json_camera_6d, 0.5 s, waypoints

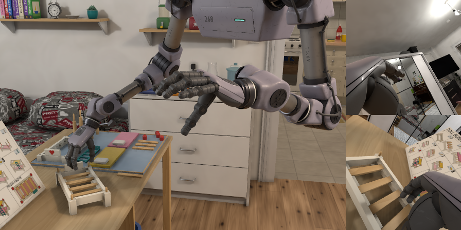R -342 181 1447, -1 96 28, -61 22 -76, 68, tips 15 5 125, 24 89 126, 5 88 125, -11 40 66, -27 38 60. L 2 -10 744, -78 61 -14, 43 68 59, 96, tips 15 12 123, 26 -105 124, 5 -106 125, -16 -106 122, -40 -102 103. Base. Camera 679, 0 -96 -28
{"right": {"position": [-0.342, 0.181, 1.447], "rotation": [0.789, 0.185, -0.586, -0.614, 0.216, -0.759], "gripper": 0.068, "thumb": [0.015, 0.005, 0.125], "index": [0.024, 0.089, 0.126], "middle": [0.005, 0.088, 0.125], "ring": [-0.011, 0.040, 0.066], "little": [-0.027, 0.038, 0.060]}, "left": {"position": [0.002, -0.010, 0.744], "rotation": [-0.454, -0.405, 0.794, 0.426, 0.684, 0.593], "gripper": 0.096, "thumb": [0.015, 0.012, 0.123], "index": [0.026, -0.105, 0.124], "middle": [0.005, -0.106, 0.125], "ring": [-0.016, -0.106, 0.122], "little": [-0.040, -0.102, 0.103]}, "base": [0.000, 0.000, 0.000]}

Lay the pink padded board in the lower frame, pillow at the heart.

{"right": {"position": [-0.309, 0.166, 1.493], "rotation": [0.998, 0.022, -0.054, -0.058, 0.280, -0.958], "gripper": 0.069, "thumb": [0.015, 0.005, 0.125], "index": [0.025, 0.089, 0.126], "middle": [0.005, 0.089, 0.125], "ring": [-0.011, 0.040, 0.067], "little": [-0.027, 0.037, 0.060]}, "left": {"position": [0.002, -0.010, 0.744], "rotation": [-0.454, -0.405, 0.793, 0.426, 0.683, 0.593], "gripper": 0.096, "thumb": [0.015, 0.012, 0.123], "index": [0.026, -0.105, 0.124], "middle": [0.005, -0.106, 0.125], "ring": [-0.016, -0.106, 0.122], "little": [-0.040, -0.102, 0.103]}, "base": [0.000, 0.000, 0.000]}
